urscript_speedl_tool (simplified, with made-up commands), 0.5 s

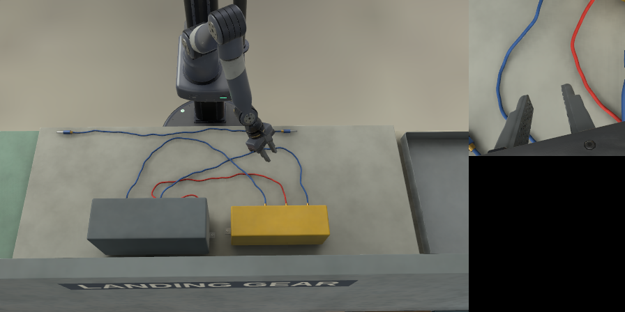R 153 1452 705, 45 84 -31, -58 1 -82, 36. Base. Camera 1547, 1 90 43, 100 -1 0

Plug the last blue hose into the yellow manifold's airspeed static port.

speedl(in_tool([-0.053, -0.112, -0.019, 0.40, 0.21, -0.49]), a=5)
rq_move(171)
set_base([0.000, 0.000, 0.000])
